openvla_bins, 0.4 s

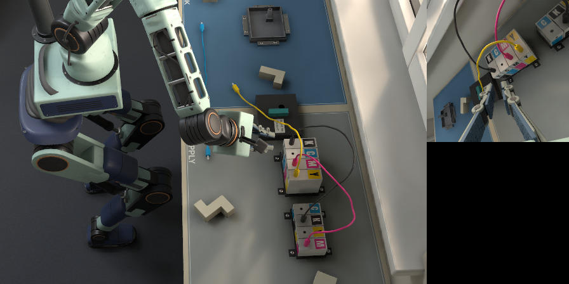R 126 -4 1364, 54 9 84, -12 99 -3, 18. Base. Camera 1275, 0 -54 -84

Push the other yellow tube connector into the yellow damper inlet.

114 88 163 189 81 178 38 128 128 128
